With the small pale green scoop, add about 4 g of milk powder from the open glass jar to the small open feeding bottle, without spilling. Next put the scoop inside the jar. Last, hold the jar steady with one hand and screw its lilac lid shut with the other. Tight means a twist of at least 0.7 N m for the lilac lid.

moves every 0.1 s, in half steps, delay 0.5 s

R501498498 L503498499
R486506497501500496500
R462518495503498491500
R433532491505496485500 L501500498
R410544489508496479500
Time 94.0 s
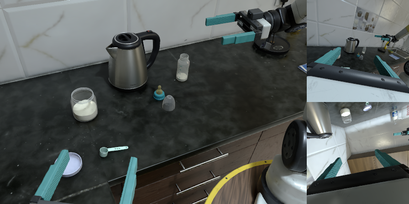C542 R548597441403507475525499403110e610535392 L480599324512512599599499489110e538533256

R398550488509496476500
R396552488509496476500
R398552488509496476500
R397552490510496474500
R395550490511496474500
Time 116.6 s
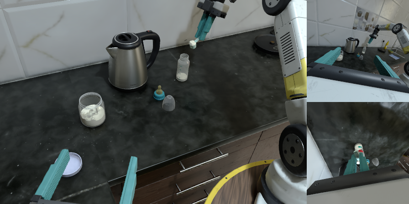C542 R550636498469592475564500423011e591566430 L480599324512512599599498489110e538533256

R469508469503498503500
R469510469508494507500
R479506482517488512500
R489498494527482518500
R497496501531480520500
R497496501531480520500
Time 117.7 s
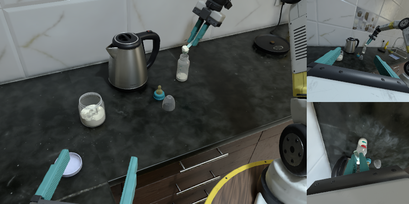C542 R542639492457590491573529438011e597552418 L480599324512512599599498488110e538533256

R497496497534478512500
R497496497535478510500
R497496497534478512500e537498492
R499498497532478516500
R501500496532478518500
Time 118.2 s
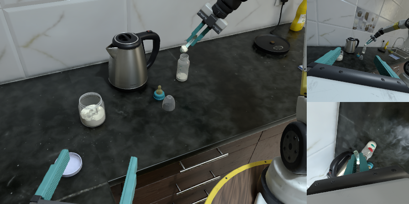C542 R540638493443582507576556466011e605546412 L480599324512512599599498488110e538533256

R500500494532478518500
R499500491532478518500
R500500494531478520500
R502500494530478522500
R502500494530478524500
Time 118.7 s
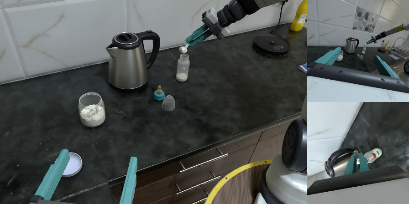C542 R539638493430569518571571502011e615546410 L480599324512512599599498488110e538533256

R503498492527478525500
R505498493527478525500
R505500493527478527500
R505502493524478528500
R506502496524478528500
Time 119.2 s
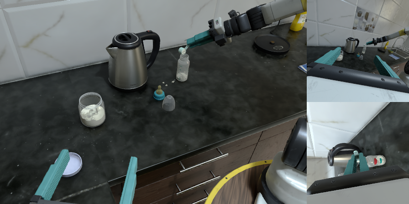C542 R539639492415548520552577537011e632556414 L480599324512512599599498488110e538533256

R506500496523478530500
R506500496521480531500
R503502497519480530500
R503502497519478530500
R503504497518478532500
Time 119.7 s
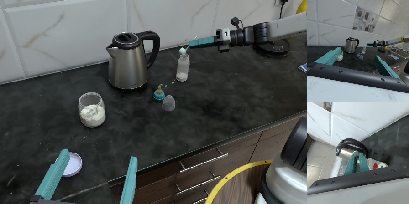C542 R540639490403522509522574564011e647577423 L480599324512512599599498488110e538533256

R503504497516480533500
R503504497511482528500
R503502497508488518500
R503500497505494508500
R503498497501498503500
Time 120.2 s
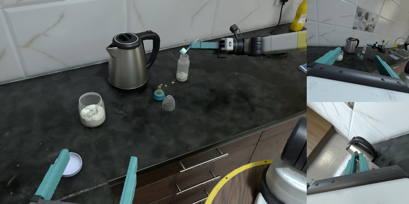C542 R541640490401492490487561578011e650603432 L480599324512512599599498489110e538533256

R501496498
hold
hold
hold
R494472494497504497500
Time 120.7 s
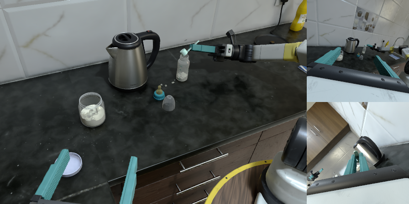C542 R542641490405479479471553580011e646616436 L480599324512512599599498489110e538533256

R479444486495508492500
R451436470486520480500
R427438454475532470500
R417442447471538462500
R416446444470538459500
R417448442469538461500
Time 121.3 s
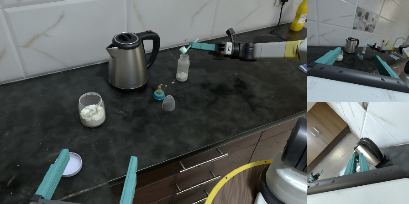C542 R539635489403481482475556579011e648609435 L480599324512512599599498489110e538533256

R421450444471538462500
R435456451476532466500e457414455
R450464456480526474500e430400447
R454466462483524477500e404388431
R444468456480526474500
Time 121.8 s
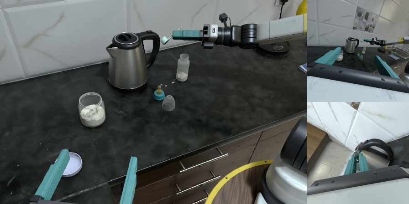C542 R517620476402514517522576562011e648572419 L480599324512512599599498489110e538533256

R437472452475532470500
R437488450476532468500e393444455
R446510455480526474500e410474484
R456526463483524477500e420490503
R460532464485522477500
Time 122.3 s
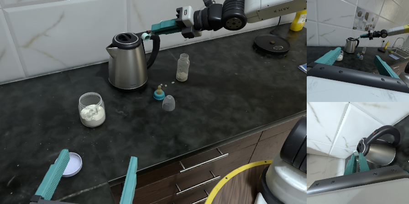C542 R500610464418546535557575535011e627544402 L480599324511512599599498489110e538533256

R459534462483522477500
R456536458481524476500
R454538458481524476500
R448542451480526474500
R439548444477532468500
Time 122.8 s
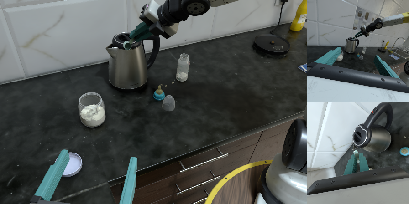C542 R485614452444571541579561504011e603537397 L480599324511512599599498489110e538533256

R433552438474534465500
R429554432473536463500
R433550431474534465500
R447540440480528472500
R466526460486518480500
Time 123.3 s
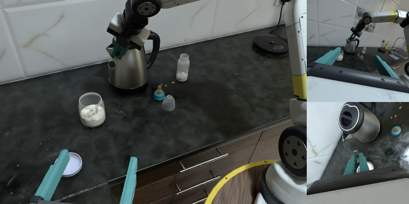C542 R470626440475590535589536471011e574549410 L480599324511512599599498489110e539533256

R485512482493508491500
hold
hold
hold
hold
